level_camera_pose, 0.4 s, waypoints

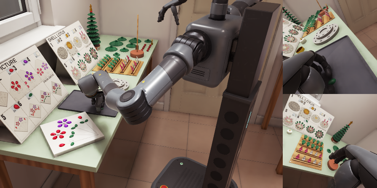R 169 359 1471, 0 100 -1, -83 0 55, 96, tips 17 -13 122, 29 106 123, 6 107 125, -18 107 121. L -183 692 1029, 8 100 0, 2 0 -100, 10, tips 17 -26 108, 25 -61 108, 6 -44 71, -13 -40 64. Camera 1455, 1 50 86, 100 -3 0
R542590618500600499417500555096t500500500i500500500m500500500r500500500 L454673507508600500502500400010t500500500i500500500m500500500r500500500

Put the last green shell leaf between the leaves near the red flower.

L454665507509600501507501400008t500497500i500498500m500500503r500500502
